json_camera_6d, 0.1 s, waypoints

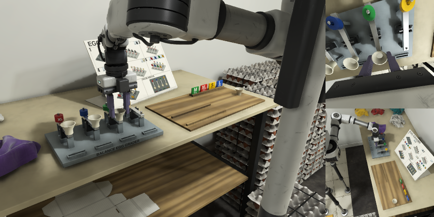R -136 9 817, 0 92 39, 81 -23 54, 39. Base. Camera 423, 1 -92 -39
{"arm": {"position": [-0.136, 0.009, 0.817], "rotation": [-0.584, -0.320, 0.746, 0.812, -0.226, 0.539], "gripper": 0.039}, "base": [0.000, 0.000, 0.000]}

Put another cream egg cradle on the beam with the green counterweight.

{"arm": {"position": [-0.136, 0.008, 0.817], "rotation": [-0.584, -0.319, 0.746, 0.812, -0.226, 0.539], "gripper": 0.051}, "base": [-0.001, 0.001, 0.000]}
